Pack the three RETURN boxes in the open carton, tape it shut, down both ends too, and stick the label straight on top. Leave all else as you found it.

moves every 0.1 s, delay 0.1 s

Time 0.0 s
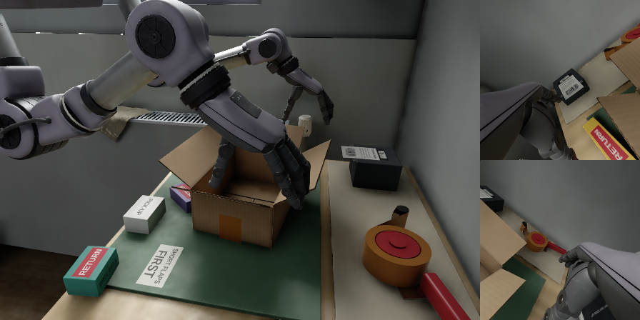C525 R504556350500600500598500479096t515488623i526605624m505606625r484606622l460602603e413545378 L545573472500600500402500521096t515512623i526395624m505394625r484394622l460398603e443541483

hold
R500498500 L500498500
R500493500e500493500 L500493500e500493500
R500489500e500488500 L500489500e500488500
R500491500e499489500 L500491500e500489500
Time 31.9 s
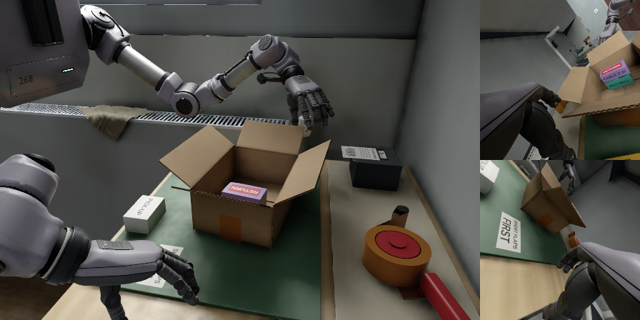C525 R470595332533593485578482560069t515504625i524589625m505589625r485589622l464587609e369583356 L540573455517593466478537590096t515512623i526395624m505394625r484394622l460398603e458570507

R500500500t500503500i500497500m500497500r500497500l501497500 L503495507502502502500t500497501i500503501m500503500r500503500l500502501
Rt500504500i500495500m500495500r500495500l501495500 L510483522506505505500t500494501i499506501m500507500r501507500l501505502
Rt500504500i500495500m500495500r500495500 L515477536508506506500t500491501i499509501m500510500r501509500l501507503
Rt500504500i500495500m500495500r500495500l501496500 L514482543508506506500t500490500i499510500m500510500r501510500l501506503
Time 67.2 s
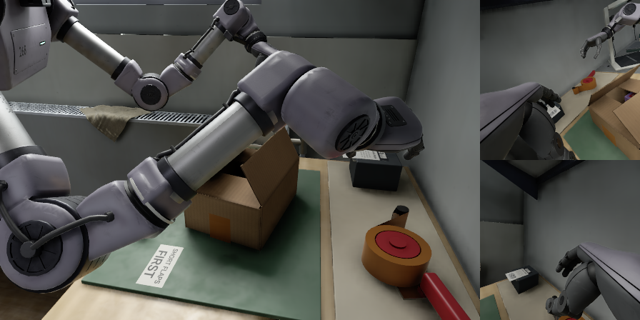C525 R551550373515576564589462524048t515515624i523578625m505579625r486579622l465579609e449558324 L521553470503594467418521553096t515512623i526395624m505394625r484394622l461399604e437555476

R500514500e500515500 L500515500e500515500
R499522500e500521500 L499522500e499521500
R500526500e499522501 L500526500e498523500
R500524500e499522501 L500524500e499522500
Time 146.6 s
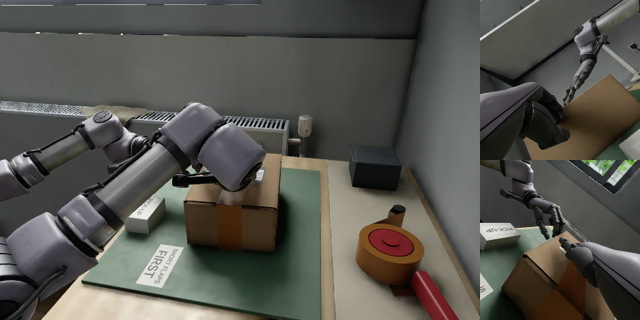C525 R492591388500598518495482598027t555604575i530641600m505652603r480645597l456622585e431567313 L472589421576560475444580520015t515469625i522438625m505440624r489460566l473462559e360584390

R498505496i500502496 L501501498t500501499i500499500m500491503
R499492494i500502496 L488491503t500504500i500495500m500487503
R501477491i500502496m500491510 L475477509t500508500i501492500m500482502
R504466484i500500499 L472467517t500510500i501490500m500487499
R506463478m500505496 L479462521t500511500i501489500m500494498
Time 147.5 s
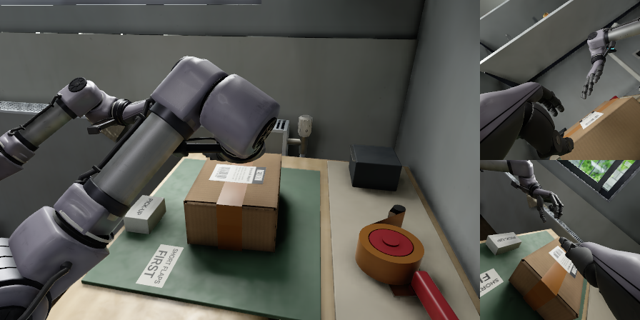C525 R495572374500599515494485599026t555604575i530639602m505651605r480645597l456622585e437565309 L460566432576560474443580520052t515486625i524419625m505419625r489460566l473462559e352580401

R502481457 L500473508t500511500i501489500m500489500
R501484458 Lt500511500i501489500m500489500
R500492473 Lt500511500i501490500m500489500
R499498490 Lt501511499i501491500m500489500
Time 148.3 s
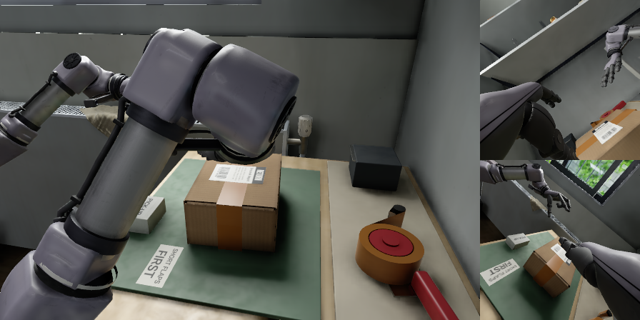C525 R495563353499599514494486599028t555604575i530640601m505653602r480645597l456622585e444569295 L459554436576560474443580520096t515511623i526394624m505394626r489460566l473462559e354575406

hold
R501500500
L500501500
hold
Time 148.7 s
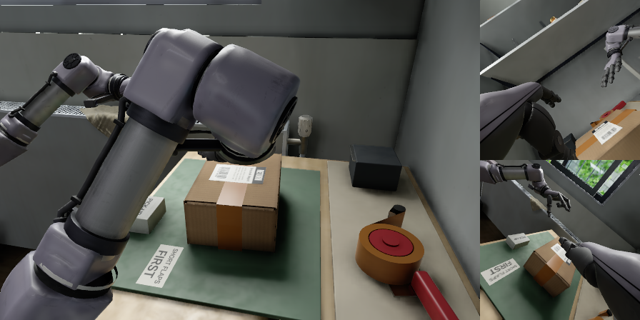C525 R495563353499599514494486599028t555604575i530640601m505653602r480645597l456622585e444569295 L459555436576560474443580520096t515512623i526394624m505394626r489460566l473462559e353575406

hold
hold
hold
hold
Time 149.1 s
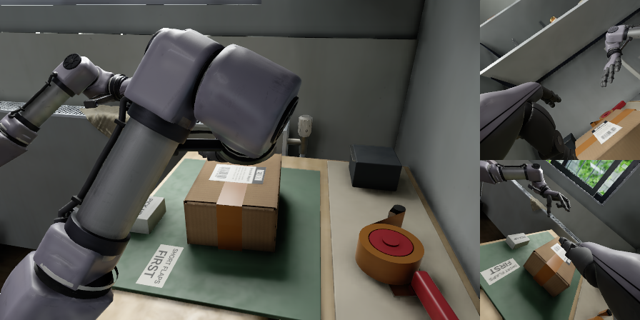C525 R496563353499599514494486599028t555604575i530640601m505653602r480645597l456622585e444569295 L459555435576560474443580520096t515512623i526394624m505394626r489460566l473462559e353575406

hold
hold
hold
hold
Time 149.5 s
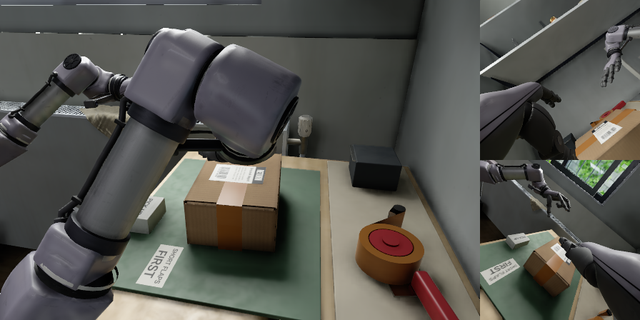C525 R496563353499599514494486599028t555604575i530640601m505653602r480645597l456622585e444569295 L459555435576560474443580520096t515512623i526394624m505394626r489460566l473462559e353575406

hold
hold
hold
hold
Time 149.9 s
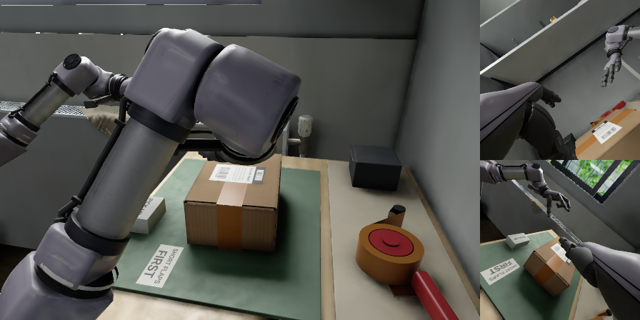C525 R496563353499599514494486599028t555604575i530640601m505653602r480645597l456622585e444569295 L459555435576560474443580520096t515512623i526394624m505394626r489460566l473462559e353575406

done
